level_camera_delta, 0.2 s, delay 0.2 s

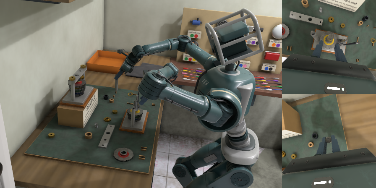R -91 699 1539, -56 83 9, 15 -1 99, 17. L 58 667 1212, -55 83 8, 14 0 99, 38. Base. Camera 825, 4 46 89, 100 -8 0

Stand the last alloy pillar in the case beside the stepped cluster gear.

R535445437500500500484 L513471436500492499508 B500500500
